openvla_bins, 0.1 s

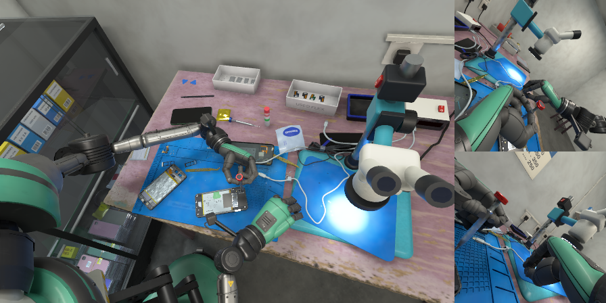R 158 146 648, 61 6 79, 46 -84 -29, 0, tips 13 40 124, 21 48 125, 4 50 125, -12 51 122, -28 53 109. L 38 96 659, -1 93 -38, -99 4 13, 0, tips 19 -37 106, 19 -53 107, 6 -46 62, -10 -43 56, -22 -42 51. Camera 694, -15 -52 -84

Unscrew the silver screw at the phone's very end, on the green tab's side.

128 128 128 128 128 128 1 128 128 128 128 128 128 128 128 128 128 128 128 128 128 128 128 128 128 127 122 118 2 128 128 128 128 128 128 128 128 128 128 128 128 128 128 128
